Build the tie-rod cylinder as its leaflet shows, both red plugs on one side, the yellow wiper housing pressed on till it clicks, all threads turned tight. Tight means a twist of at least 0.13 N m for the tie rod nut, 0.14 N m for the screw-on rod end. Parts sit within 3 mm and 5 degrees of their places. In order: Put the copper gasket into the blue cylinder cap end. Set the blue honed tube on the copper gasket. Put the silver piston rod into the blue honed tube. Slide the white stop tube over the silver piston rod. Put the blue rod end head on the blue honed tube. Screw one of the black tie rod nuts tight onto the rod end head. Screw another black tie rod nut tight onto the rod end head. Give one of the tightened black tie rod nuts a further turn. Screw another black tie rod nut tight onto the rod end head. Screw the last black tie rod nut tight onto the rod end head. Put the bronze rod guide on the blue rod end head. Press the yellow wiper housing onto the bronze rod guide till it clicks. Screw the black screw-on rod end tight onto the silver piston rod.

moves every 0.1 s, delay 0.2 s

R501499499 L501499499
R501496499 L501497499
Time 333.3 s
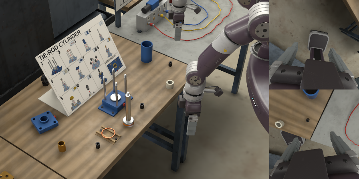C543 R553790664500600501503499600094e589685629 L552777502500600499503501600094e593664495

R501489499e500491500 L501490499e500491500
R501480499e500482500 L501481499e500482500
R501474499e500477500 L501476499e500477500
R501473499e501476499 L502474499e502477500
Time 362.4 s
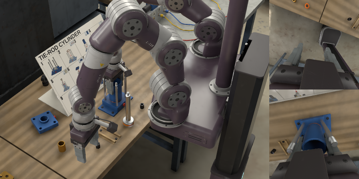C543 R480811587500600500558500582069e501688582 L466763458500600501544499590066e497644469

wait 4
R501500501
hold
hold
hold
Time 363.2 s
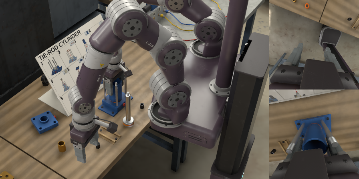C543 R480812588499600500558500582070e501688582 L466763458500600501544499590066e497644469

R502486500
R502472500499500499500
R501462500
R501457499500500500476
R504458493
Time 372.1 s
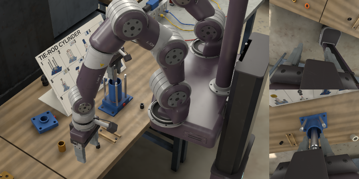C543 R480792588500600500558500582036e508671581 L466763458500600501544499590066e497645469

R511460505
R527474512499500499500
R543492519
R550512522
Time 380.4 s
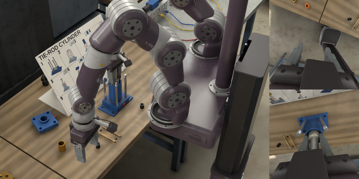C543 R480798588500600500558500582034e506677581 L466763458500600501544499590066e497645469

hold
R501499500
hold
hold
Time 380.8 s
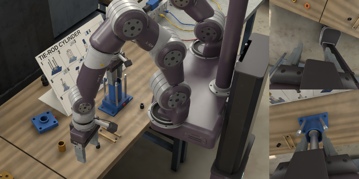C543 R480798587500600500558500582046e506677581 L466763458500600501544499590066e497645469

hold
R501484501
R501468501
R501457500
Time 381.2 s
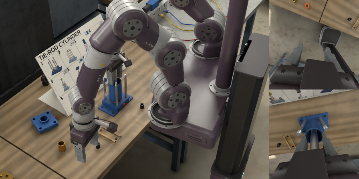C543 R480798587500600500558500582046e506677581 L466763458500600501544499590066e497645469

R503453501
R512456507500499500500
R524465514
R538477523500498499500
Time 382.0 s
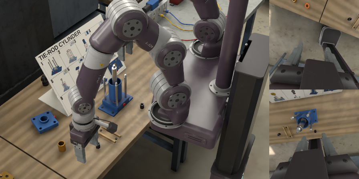C543 R495771597499600500555500583046e527654583 L466763458501600501544499590066e497645469

R557491533500497499500
R557491533500496499500
R557491533501496499500
R556491532501497499500
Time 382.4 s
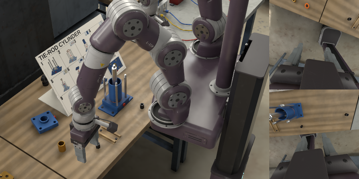C543 R519767611499600499551501586046e543648591 L466763458500600501544499590066e497645469

R553491530501497499500
R543493524501497498500
R530495517
R516498509
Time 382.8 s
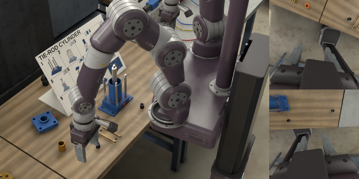C543 R542763625498600499546502589046e557645595 L466763458500600501544499590066e497645469

hold
hold
hold
hold
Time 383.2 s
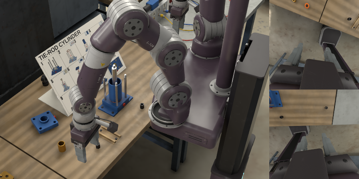C543 R550762629500600500545501589046e561645597 L466763458500600501544499590066e497645469

hold
B501502495
B506508481
R500499499 B511515464
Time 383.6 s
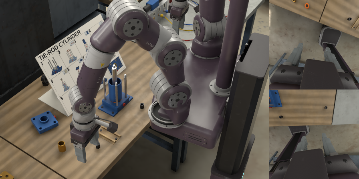C543 R550762629500600500545500589046e560645597 L466763458500600501544499590066e497645469

B514519454
B514519454
B511515465
B505507483
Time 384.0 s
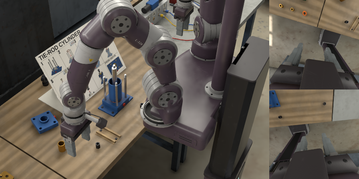C543 R555762627500600500553500585046e562645593 L456762465500600500552500586066e487645473

hold
hold
hold
hold
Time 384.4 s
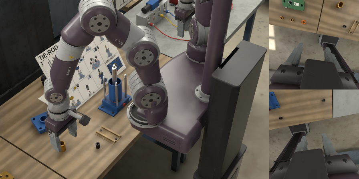C543 R556762625501600500558500581046e563645591 L447763469501600501557499582066e481644475

hold
hold
hold
hold
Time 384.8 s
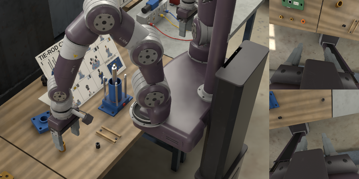C543 R557762625500600500558500581046e563645591 L448763469500600501557499582066e481645475

hold
L496506510500501500497
L489514521499501500500
L483522532499501501497
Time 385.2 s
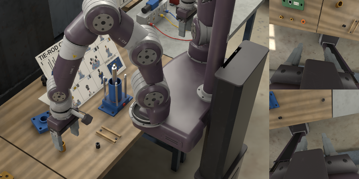C543 R557762625500600500558500581046e563645591 L448763469500600501557499582066e481645475

L480527541500502501500
L479528545501503500500
L478529546
L478529546501502501500
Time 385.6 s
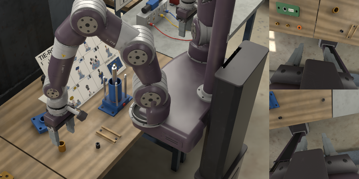C543 R557762625500600500558500581046e563645591 L441772482500600499559501581062e470651482

L478529546501503501500
L479529546502503501500
L479529546502502501500
L478529546501502501500
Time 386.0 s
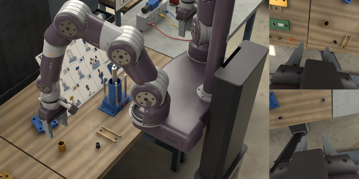C543 R557762625500600500558500581046e563645591 L431784502501600499562501578062e458663496

L478529546501503501500
L479529546
L478529545501502501500
L478529546501503501500
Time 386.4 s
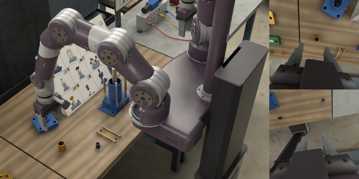C543 R557762625500600500558500581046e563645591 L423796519501600499565501576062e451679509

L478529545502503501500
L479528544502502501500
L480526541501502501500
L485520532501502501500
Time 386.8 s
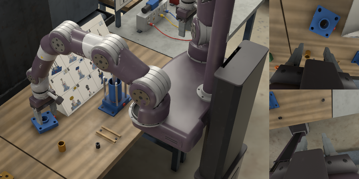C543 R557762625500600500558500581046e563645591 L412810541501600499568500574062e448697520

L490513522
L494506511
hold
L500500500
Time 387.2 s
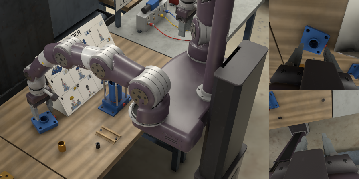C543 R557762625500600500558500581046e563645591 L405819555501600499570500572062e448716526

hold
L500501499
L501508496
L502516493
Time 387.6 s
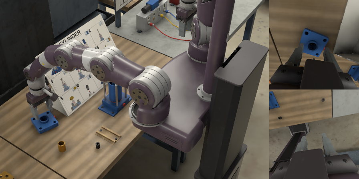C543 R557762625500600500558500581046e563645591 L405820556500600500569500572062e449718526

L501518494
L501516497
L500509499
hold
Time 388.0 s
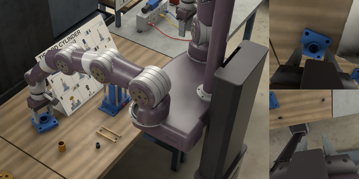C543 R557762625500600500558500581046e563645591 L405826554500600499569500572062e448723526

hold
L501500499501500500460
L501500499501500500460
L501500499501500500460
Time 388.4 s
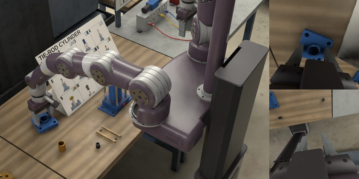C543 R557762625500600500558500581046e563645591 L405828554500600499569500572062e449726525

hold
hold
L501500499500500500460
L501500499500500500490
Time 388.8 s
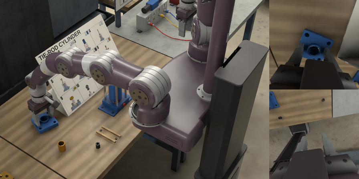C543 R557762625500600500558500581046e563645591 L405828554500600500569500572061e448725525

L501500499500500500490
L501500499500500500490
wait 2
L502485500500501500500
L505468501500502500500
L506446505500504501500
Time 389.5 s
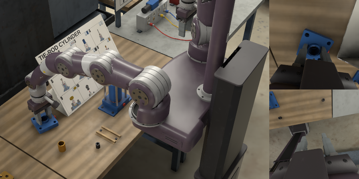C543 R557762625500600500558500581046e563645591 L405828554500600501569500572040e448725525

L513432505500506500500
L515428507500507500500
L517432508500508500500
L523441510500511500500
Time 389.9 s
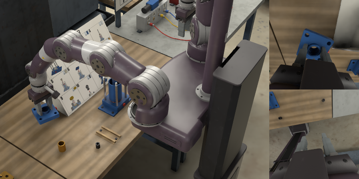C543 R557762625500600500558500581046e563645591 L408811555500600500573500568040e450705527

L530448514501514501500
L541458518500519500500
L550466522500523500500
L554469523500525500500
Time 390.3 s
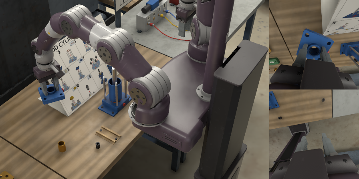C543 R557762625500600500558500581046e563645591 L417790558500600500582500558040e458683527

L555469523500525500500
L554469523501524500500
L554471523501525500500
L555474523500526500500
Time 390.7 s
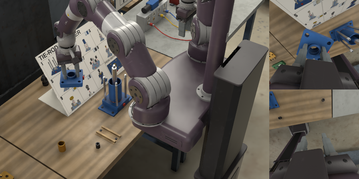C543 R557762625500600500558500581046e563645591 L440776569500600500597500523040e473670531

L556479524500526500500
L554486523501524500500
L550491521501522500500
L537497515501517500500
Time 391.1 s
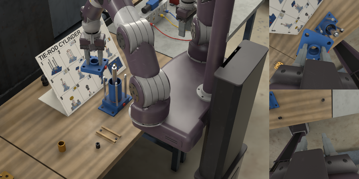C543 R557762625500600500558500581046e563645591 L464768579500600499599500485040e487663534

L523500510501511500500
L511499504501506500500
hold
hold
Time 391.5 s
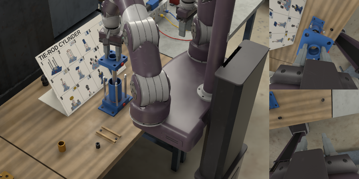C543 R557762626500600500558500581046e563645591 L480769586500600500592500461040e496664538

hold
hold
hold
L500494499
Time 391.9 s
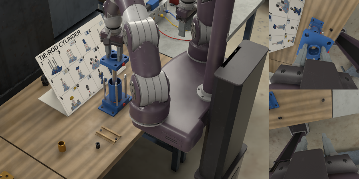C543 R557762625500600500558500581046e563645591 L480769587500600500591500459040e496664538

hold
hold
hold
L500505498500499500500
L499516497
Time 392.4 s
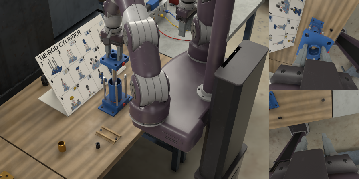C543 R557762625500600500558500581046e563645591 L480768587500600500591501459040e496663538

L499525497
L500526498
L501524498
L501519498
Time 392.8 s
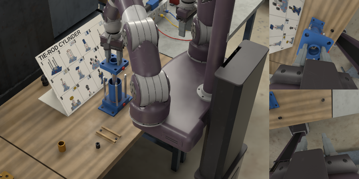C543 R557762625500600500558500581046e563645591 L480776587500600500591500460040e495668541

L501508498
L501499498
hold
hold
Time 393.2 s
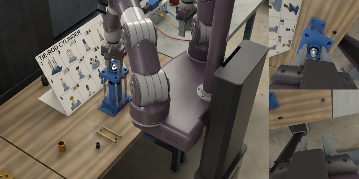C543 R557762626500600500558500581046e563645591 L480786587500600500591500460040e494674545

hold
hold
L500496498
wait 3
L501498498
L501501498
L501503498
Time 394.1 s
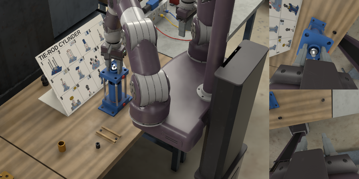C543 R557762625500600500558500581046e563645591 L480786587500600500591500460040e494674545

L501501498
L501499498
L501496498500500499500
hold
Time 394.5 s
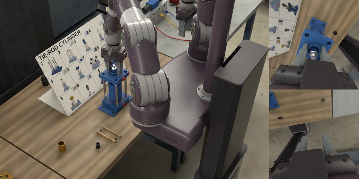C543 R557762626500600500558500581046e563645591 L480788587500600500591500460040e494676546

hold
L501503498
L501510498
L501510498
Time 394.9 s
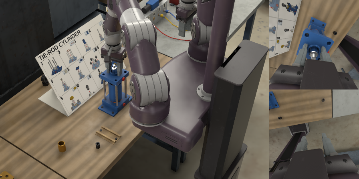C543 R557762625500600500558500581046e563645591 L480789587500600500591500460040e493676546

L501505498
L501503498
L501502498
L501500498
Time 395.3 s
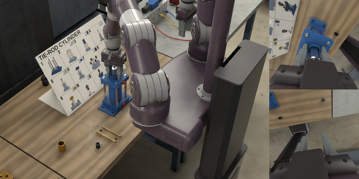C543 R557763626500600500558500581046e563645591 L480794587500600500591500460040e493680547

hold
hold
L501501498500500500512
hold
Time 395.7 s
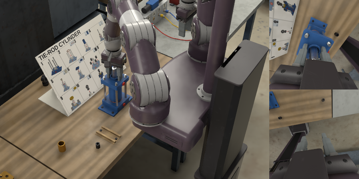C543 R557762625500600500558500581046e563645591 L480796587501600500591500460040e493681548

hold
hold
hold
hold
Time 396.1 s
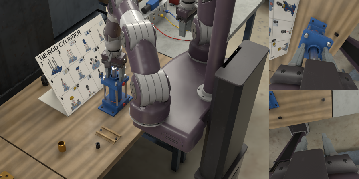C543 R557762625500600500558500581046e563645591 L480796587500600500591500459052e493682548

hold
L500486498
L500471498
L500459498
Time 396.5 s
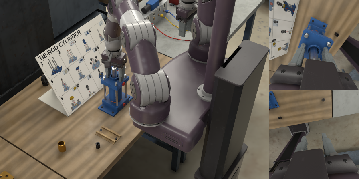C543 R557763625500600500558500581046e563645591 L480795586500600500591500459052e493682548

L500455497499499500488
L499462490499493500500
L496476481499486500500
L492498469500478500500
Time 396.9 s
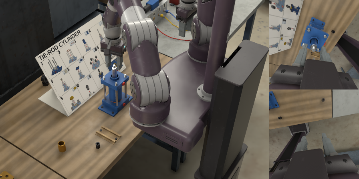C543 R557762625500600500558500581046e563645591 L480778586500600500592500461040e494671543

L489518459500471500500
L489531455499467500500
Re500500499 L489536453499465500500e482511500
L489538453500465500500e478515500
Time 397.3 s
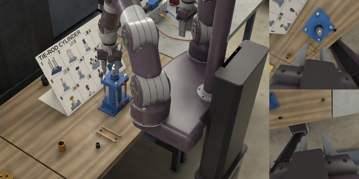C543 R557762625500600500558500581046e563645591 L477779574500600500599500490040e492665536

L488539452500466500500e476520500
L488540452500466501500
L489539453500466501500
L489539452500466500500
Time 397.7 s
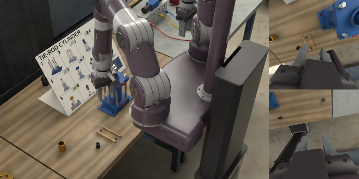C543 R557762625500600500558500581046e563645591 L472797552501600500588500547040e483672536

Re500500499 L489538453500466500500e465535491
L490536456500468500500
L491532462500472501500
L493523471500480501500
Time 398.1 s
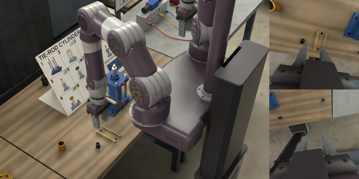C543 R557762625500600500558500581046e563645591 L467814533501600500554500584040e469686533

L496514481500487501500
L498507490500493501500
hold
hold
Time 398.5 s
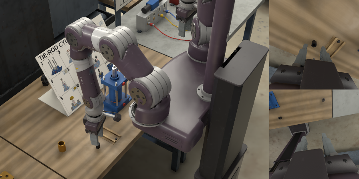C543 R557762625500600500558500581046e563645591 L465823522501600500529500596040e459696527

hold
hold
hold
L500500500
hold
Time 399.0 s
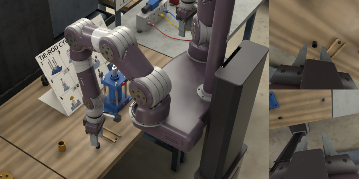C543 R557762625500600500558500581046e563645591 L465824522500600500529500596040e459697527

hold
hold
L501509499
L501519500
L501522500
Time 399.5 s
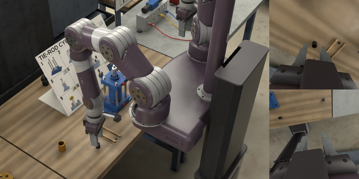C543 R557762625500600500558500581046e563645591 L464824522500600500529500596040e459697527

L501518499
L501510499
hold
hold
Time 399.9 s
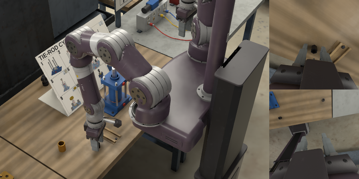C543 R557762625500600500558500581046e563645591 L465832523500600500529500596040e458706528

L500499499500500500460
hold
hold
hold
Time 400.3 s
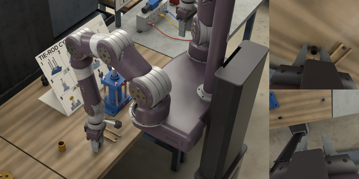C543 R557762625500600500558500581046e563645591 L465833522500600500529500596038e458707528

hold
hold
L501487503500497500500
L501474509500492500500
L503467521500483500500
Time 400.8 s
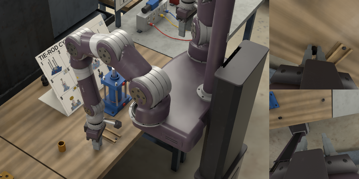C543 R557762625500600500558500581046e563645591 L465833522500600500529500596016e458707528

L504465533500474500500
L504462541500468500500
L504459544501465499500
L504458545501464499500e528464506
